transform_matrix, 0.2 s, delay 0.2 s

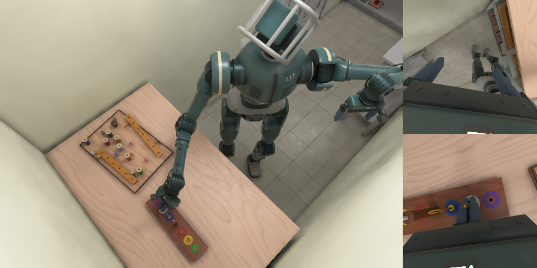R 519 -492 51, 32 -39 -87, -77 -64 0, 4. L 289 279 454, 0 0 -100, 0 -100 0, 110. Base. Camera 828 -302 1421, -45 0 -89, 3 100 -1
right matrix: 0.550 -0.772 0.318 0.519 -0.669 -0.635 -0.386 -0.492 0.500 -0.001 -0.866 0.051; gripper: 0.004
left matrix: 1.000 0.002 0.000 0.289 0.002 -1.000 0.002 0.279 0.000 -0.002 -1.000 0.454; gripper: 0.110
base: 0.000 0.000 0.000

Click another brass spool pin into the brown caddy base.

right matrix: 0.550 -0.772 0.318 0.518 -0.669 -0.635 -0.386 -0.491 0.501 -0.001 -0.866 0.053; gripper: 0.017
left matrix: 1.000 0.001 0.000 0.289 0.001 -1.000 0.002 0.279 0.000 -0.002 -1.000 0.455
